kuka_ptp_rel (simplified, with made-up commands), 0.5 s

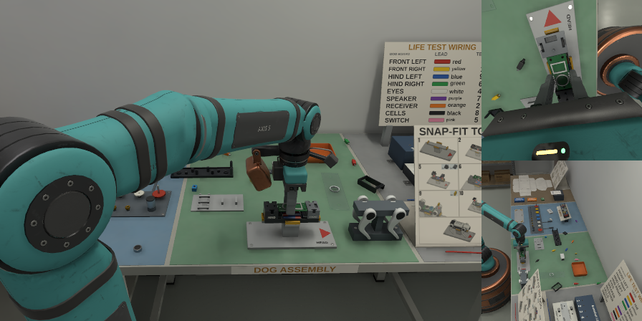R joints 20 -11 117 0 74 -127, 510 -160 100, 0 0 -100, -95 -30 0, 31. Camera -208 -238 616, 84 24 -48, 27 -96 0

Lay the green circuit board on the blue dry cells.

PTP_REL {A1 0.00, A2 0.34, A3 1.00, A4 0.00, A5 -1.33, A6 0.00}
GRIP(27.4)
